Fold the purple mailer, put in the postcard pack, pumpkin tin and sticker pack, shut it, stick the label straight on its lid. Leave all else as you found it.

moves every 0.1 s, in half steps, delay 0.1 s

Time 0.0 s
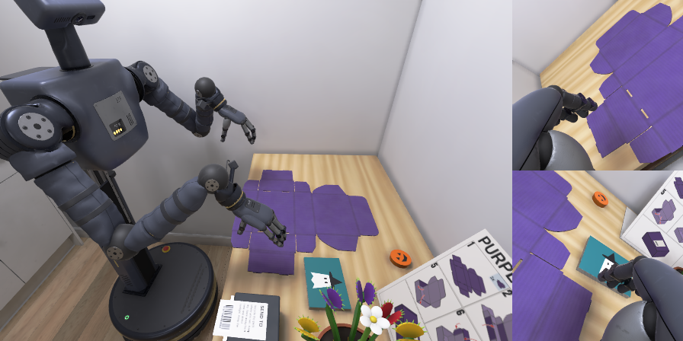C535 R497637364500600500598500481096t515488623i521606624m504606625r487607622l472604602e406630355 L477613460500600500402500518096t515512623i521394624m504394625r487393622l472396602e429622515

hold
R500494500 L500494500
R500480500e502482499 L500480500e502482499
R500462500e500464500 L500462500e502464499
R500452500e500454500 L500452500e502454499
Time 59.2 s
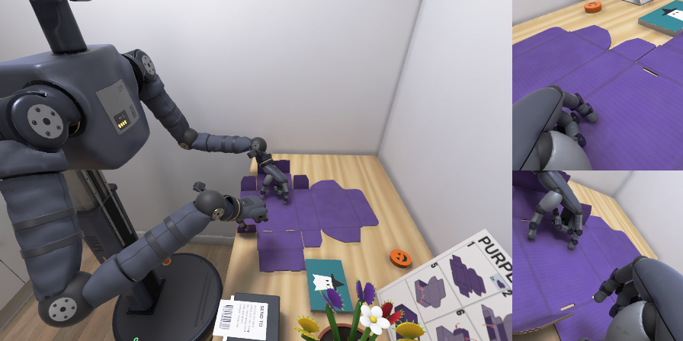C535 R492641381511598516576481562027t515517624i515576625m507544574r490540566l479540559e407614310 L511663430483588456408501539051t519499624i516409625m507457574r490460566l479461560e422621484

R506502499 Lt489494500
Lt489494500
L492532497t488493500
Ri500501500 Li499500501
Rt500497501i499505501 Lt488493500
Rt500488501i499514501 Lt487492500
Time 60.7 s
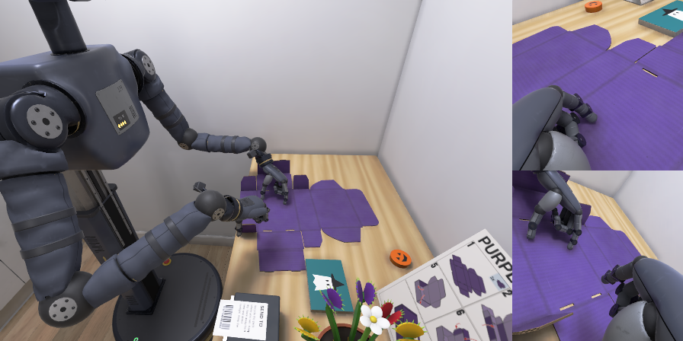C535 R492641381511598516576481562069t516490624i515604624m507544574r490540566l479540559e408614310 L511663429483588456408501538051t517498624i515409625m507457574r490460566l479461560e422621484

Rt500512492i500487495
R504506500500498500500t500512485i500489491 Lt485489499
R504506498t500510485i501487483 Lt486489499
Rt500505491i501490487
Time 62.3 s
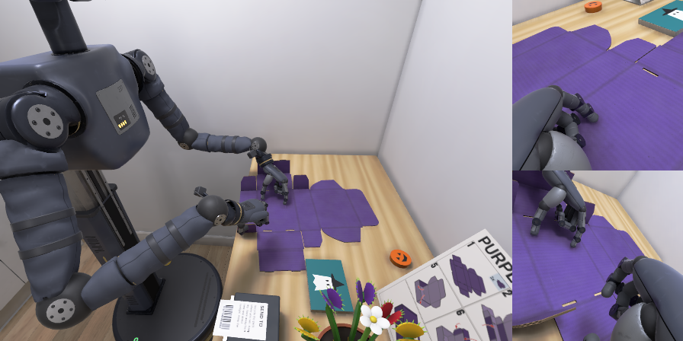C535 R492644380511598516574481564027t516518606i516577607m506544574r490540566l479539560e407614309 L511663429483588456408501539051t519499624i516410626m507457572r490460564l479461557e422621484

R504506498500498500500 Lt496491500i499505500m500500497l500500498
R505506498 Lt496493500i499503500m500500497r500500497l500500498
R505506498 Lt496494501i499501500m500499498r500499498l500499498
R504512500 Lt496495501i499500500m500499500r500498500l500499500
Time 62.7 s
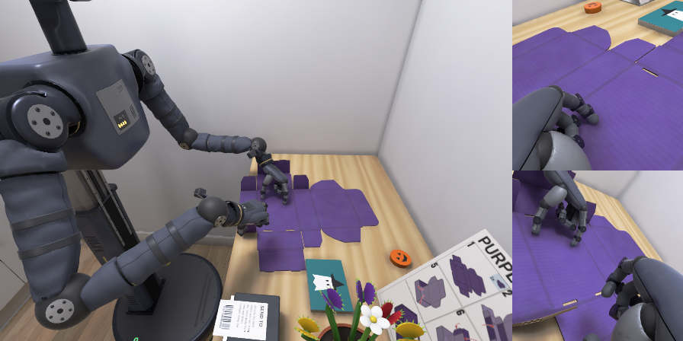C535 R492645380511598517574481565028t517518606i516577607m506544574r490540566l479539560e407613308 L511663429483588456408502539050t519499624i516412625m507457568r490460561l479460555e422621484

R504540514496500502500 Lm500500502r500499502l500500502
R504564529494498501500 Lt496496500i499499500m500500503
R503558540 Lm500500503r500500502l500501502
R502534545500500500500 Lr500500502l500501502
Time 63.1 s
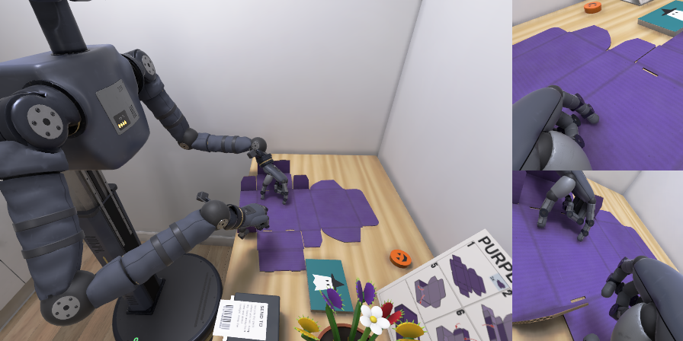C535 R492652382511598514573482566028t516518606i516577607m506544574r490540566l479539560e407615312 L511663430483588456408502539050t519499624i516412625m507456569r490459561l479460556e422621484

R505506541510510498500 Lt496497501m500500502
R507490536519518494500 Lr500501502
R507488534524524494500 Li498498500l501500501
R507496534524524496500 Lm500500501
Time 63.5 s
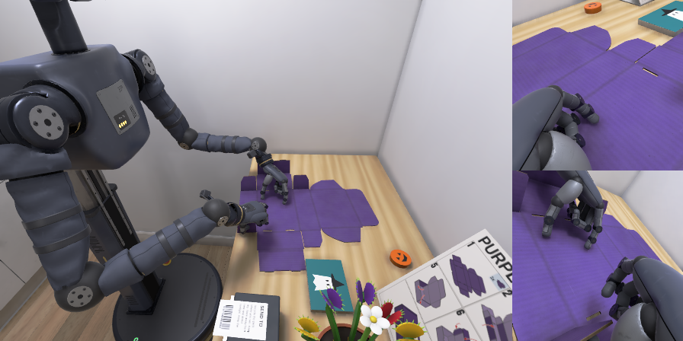C535 R492655391514597520577477560028t516517606i516577607m506544574r490540566l479539560e405620319 L511663430483588456408502539050t520499624i517412625m507456572r490459564l478461558e422621484

R506510537522526501500
R507520534521526508500
R508530532519526513500 Li499498500
R508536527516524512500
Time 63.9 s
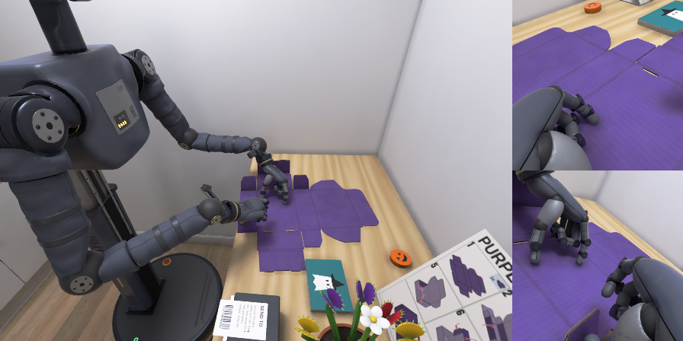C535 R493655399518593533586469540028t516517606i516577607m506544574r490540566l479539560e397625331 L511663430483588456408502539050t519499624i516412626m507456573r490460564l479461558e422621484

R506542524512516508500e493506527
R504542518506508504500e506500499 Lr500500501
R504528509 Lm500500501
R503506501
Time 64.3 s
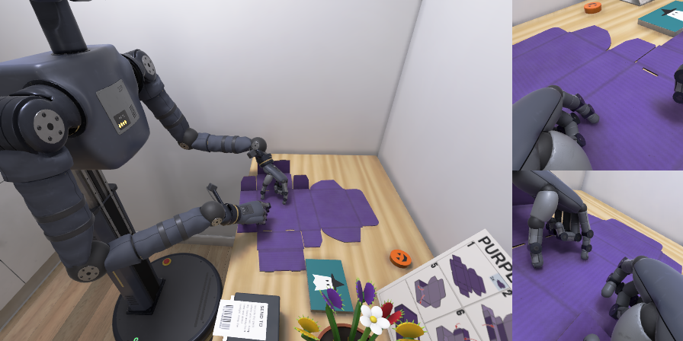C535 R494663405517591539592472526028t516518606i516577607m506544574r490540566l479539560e395626338 L511663430483588456408502539050t520499624i517412626m507456573r490460565l479461558e422621484

R502468490497494499500
R504430481493490499500
R506416464487486499500
R509426452483486501500
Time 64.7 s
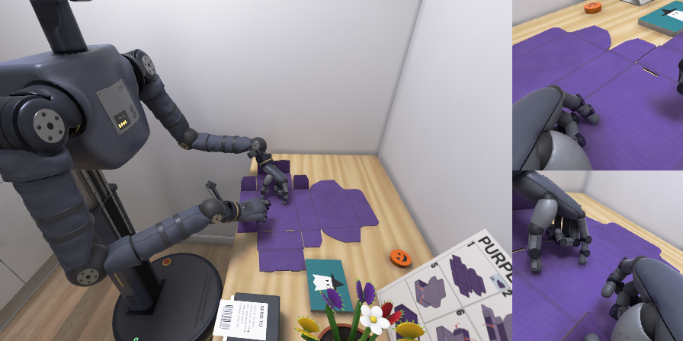C535 R493656403516591538591472530028t516518606i516577607m506544574r490540566l479539560e397626334 L511663430483588456408502539050t520499624i517412626m507456574r490460565l479461558e422621484

R523450444478482501500
R539472439477478502500
R556492438478474501500
R566504442484472498500
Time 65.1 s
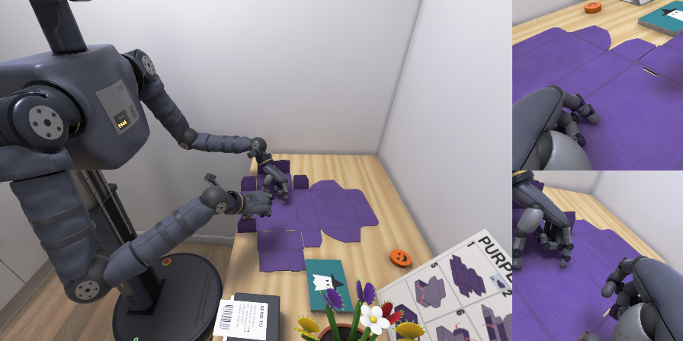C535 R497645391512596525586477545028t516518606i516577607m506544574r490540566l479539560e408620322 L511663430483588456408502539050t520499624i517412626m507456574r490460565l479461558e422621484

R577514451486474498500
R585520460488480499500
R591526473491486500500
R594530480494490501500
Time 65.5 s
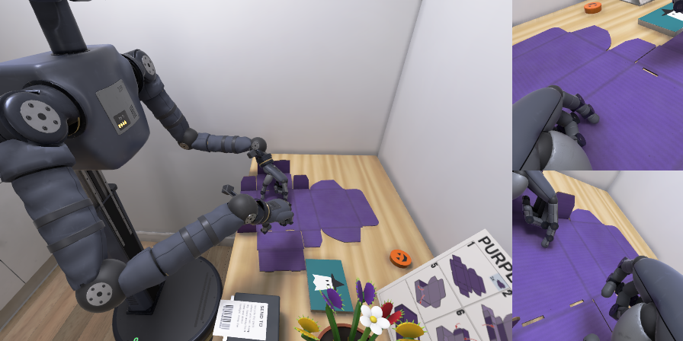C535 R512647381510598516576482562028t516518606i516577607m506544574r490540566l479539560e424612315 L511663430483588456408502539050t520499624i517412626m507456574r490460565l479461558e422621484

R596532484494494501500
R596534485493494499500
R596536485493494499500
R591534483493494499500
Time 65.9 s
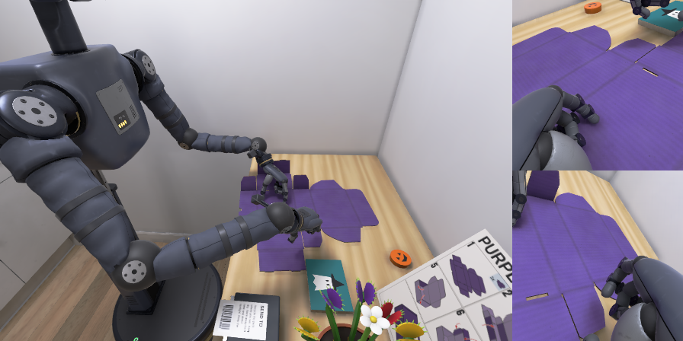C535 R532653377509599512572486568028t516518606i516577607m506544574r490540566l479539560e439606323 L511663430483588456408502539050t520499624i517412626m507456574r490460565l479461558e422621484

R559522489
R523510497
hold
hold
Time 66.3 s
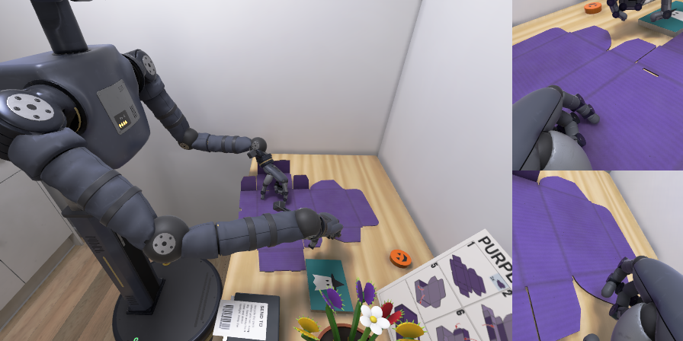C535 R544657375509599509570487570028t516518606i516577607m506544574r490540566l479539560e450600331 L511663430483588456408502539050t520499624i517412626m507456574r490460565l479461558e422621484

hold
hold
R504506498
R504508498
hold
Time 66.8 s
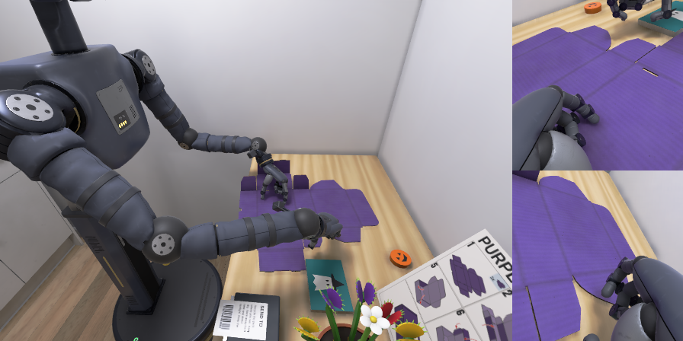C535 R544657375509599509570487570028t516518606i516577607m506544574r490540566l479539560e450600331 L511663430483588456408502539050t520499624i517412626m507456574r490460565l479461558e422621484

hold
hold
R503532501498500501500
R501560502
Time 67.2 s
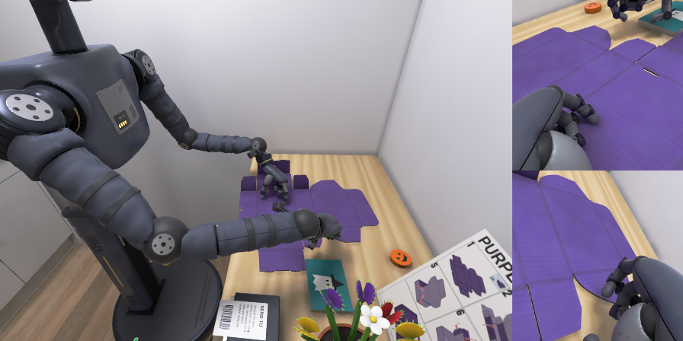C535 R544658375509599509570487570028t516518606i516577607m506544574r490540566l479539560e450600331 L511663430483588456408502539050t520499624i517412626m507456574r490460565l479461558e422621484

R501560502499500503500
R503540503
R504520514
R503508523
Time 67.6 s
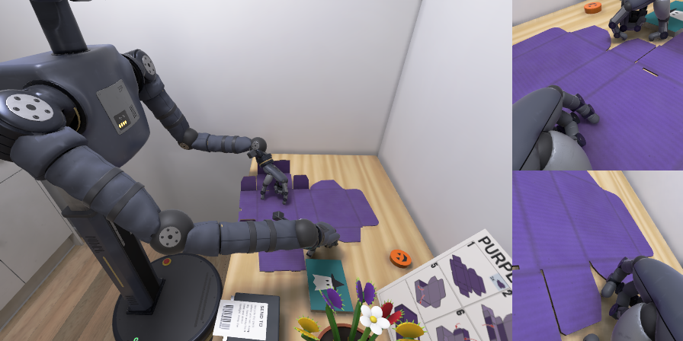C535 R543667375508599508570488570028t516518606i516577607m506544574r490540566l479539560e451601337 L511663430483588456408502539050t520499624i517412626m507456574r490460565l479461558e422621484

R502498519
R503486512
R504472509
R503464512
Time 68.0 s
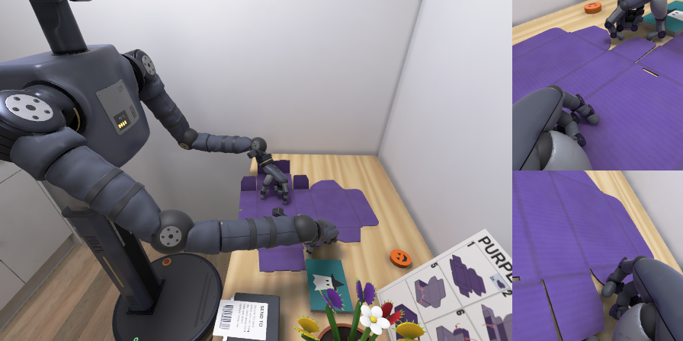C535 R543665378508599508570489570029t514516607i516577607m506544574r490540566l479539560e451601337 L511663429483588456408502539050t520500624i516413626m507456574r490460565l479461558e422621484

R504460518t503501499
R503460527
R505462535504504498500t504502499
R503468542508506499500
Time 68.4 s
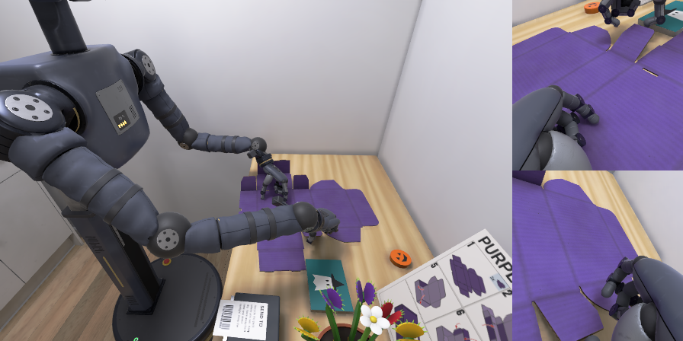C535 R543656381509599508570488570028t515517607i516577607m506544574r490540566l479539560e450601335 L511663429483588456408502539050t520499624i516412626m507456574r490460565l479461558e422621484

R505478546516514497500
R505492546522520495500
R506512543525524493500t501500500
R505528541526524495500
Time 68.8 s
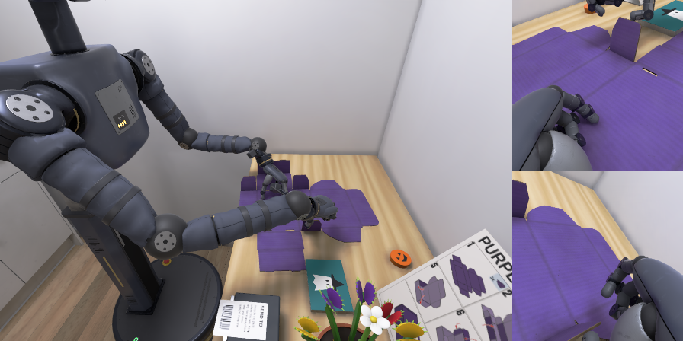C535 R544650390514597519577477560026t518519606i516577607m506544574r490540566l479539560e448603335 L511663430483588456408502539050t520498624i516411626m507456574r490460565l479461558e422621484

R505540540524526500500t499498501
R510530542524530505500t499498501
R508528538522530510500t498498501
R508536532521526513500 Lt495497500
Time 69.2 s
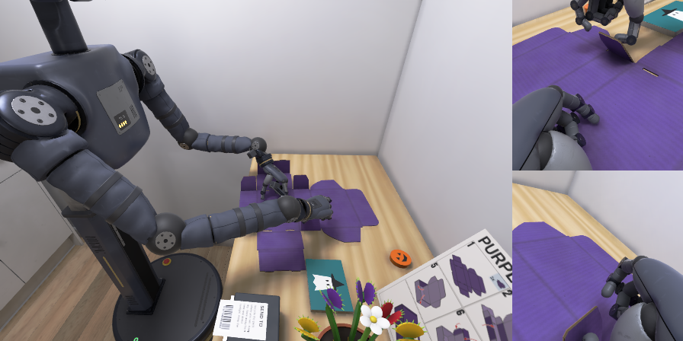C535 R545656399517593533587470539028t517518607i516577607m506544574r490540566l479539560e444609342 L511663430483588456408502539050t520499624i517412626m507456574r490460565l479461558e422621484

R505546526513518510500
R504548520507510506500t499500500
R504532509
R504506500
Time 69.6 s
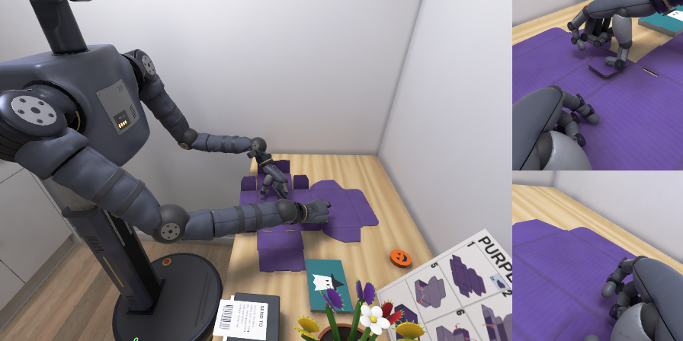C535 R545663405516591539593472526028t516517607i516577607m506544574r490540566l479539560e444609350 L511663430483588456408502539050t520499624i516412626m507456574r490460565l479461558e422621484

R502468490496494500500
R503428477490490498500
R500414461486490498500
R494426448482492504500
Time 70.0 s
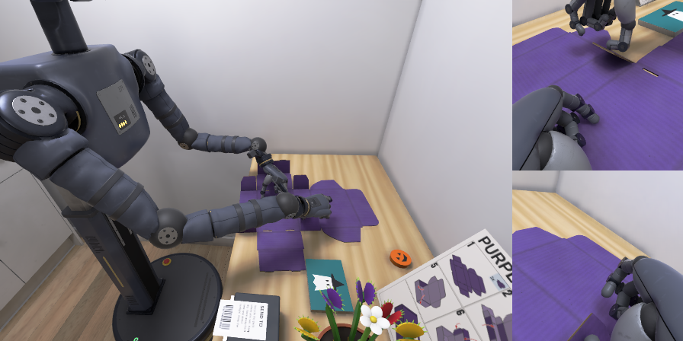C535 R545654401515592535591473531028t516517607i516577607m506544574r490540566l479539560e443610347 L511663430483588456408502539050t520499624i517412626m507456574r490460565l479461558e422621484

R483448437483502510500t501500500
R469470431484514514500e481502443
R455490428487524515500e465512446
R449496429491530515500
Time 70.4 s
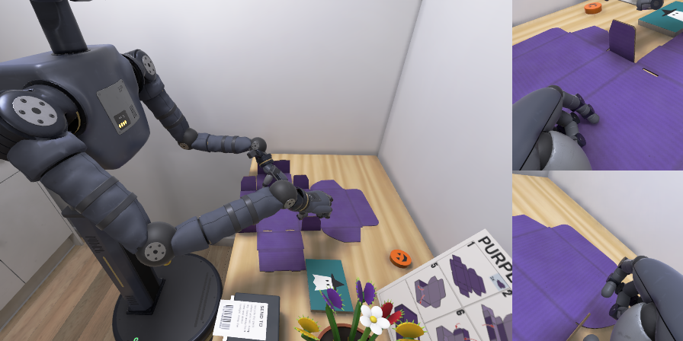C535 R539643387511597523594483530028t516517607i516577607m506544574r490540566l479539560e441609336 L511663430483588456408502539050t520499624i516412626m507456574r490460565l479461558e422621484

R443500431495534518500
R444502433495534518500
R444504433494534516500
R446506437494534516500
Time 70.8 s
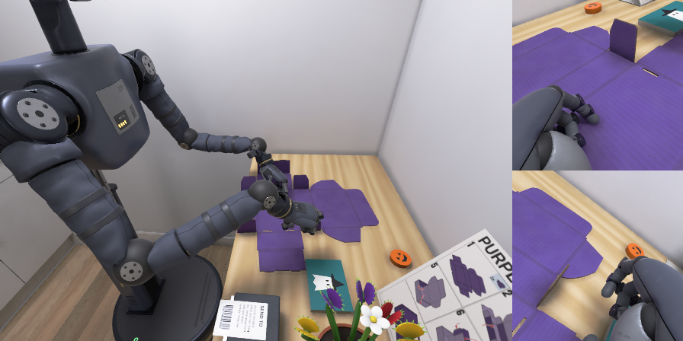C535 R526643373505598517600494506028t516517607i516577607m506544574r490540566l479539560e431614328 L511663430483588456408502539050t520499624i516412626m507456574r490460565l479461558e422621484

R446512447496536515500
R447520456498536514500
R446530467498536514500
R447534475499536513500
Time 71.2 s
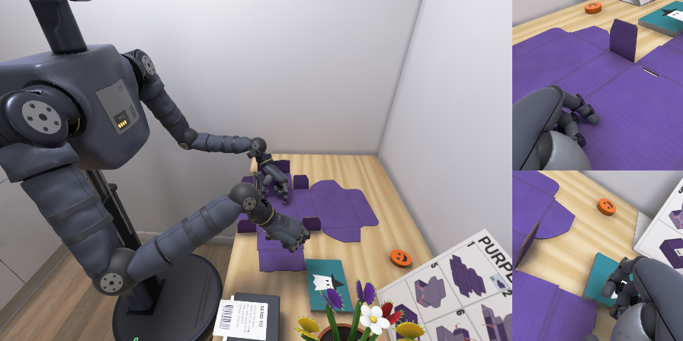C535 R514645361499599514598504480028t516517607i516577607m506544574r490540566l479539560e422617325 L511663430483588456408502539050t520499624i516412626m507456574r490460565l479461558e422621484

R449536479499536513500
R448536477499536512500
R448536477499536512500
R452532480500534511500
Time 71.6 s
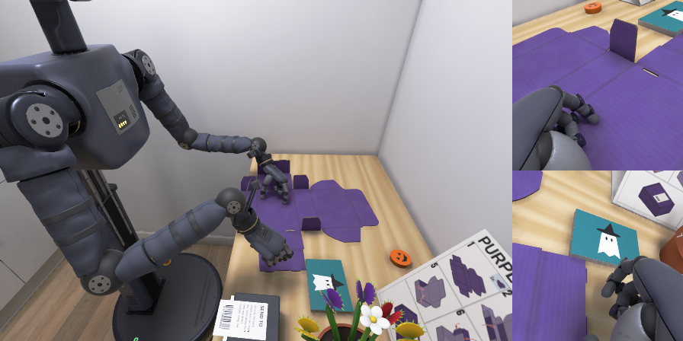C535 R501652356495599514588511455028t516517607i516577607m506544574r490540566l479539560e412621327 L511663430483588456408502539050t520499624i516412626m507456574r490460565l479461558e422621484

R472522486499520507500
R493510494499508503500
hold
hold
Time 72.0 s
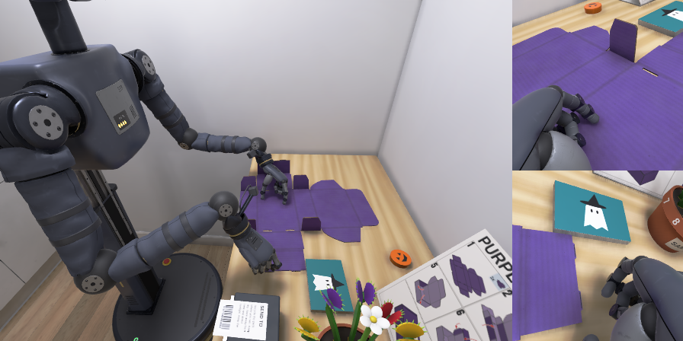C535 R496655354493599515581514443028t516517607i516577607m506544574r490540566l479539560e407623329 L511663430483588456408502539050t520499624i516412626m507456574r490460565l479461558e422621484

hold
hold
R504502500
R504500500
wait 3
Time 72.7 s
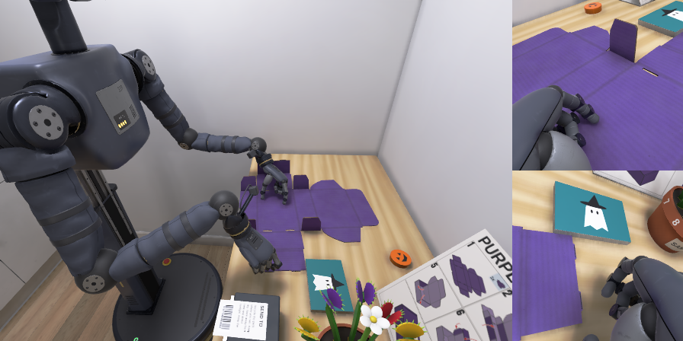C535 R496655354493599515581514444028t516517607i516577607m506544574r490540566l479539560e407623329 L511663430483588456408502539050t520499624i516412626m507456574r490460565l479461558e422621484

R504538500501498502500
R503572501e488502499
R501570502
R503546503
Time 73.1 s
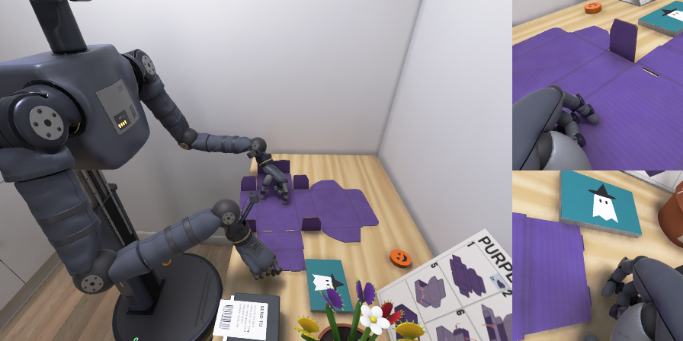C535 R496664355492599515582515444028t516517607i516577607m506544574r490540566l479539560e406623329 L511663430483588456408502539050t520499624i516412626m507456574r490460565l479461558e422621484

R503524507
R503508512
R502494510
R502482505i500500501
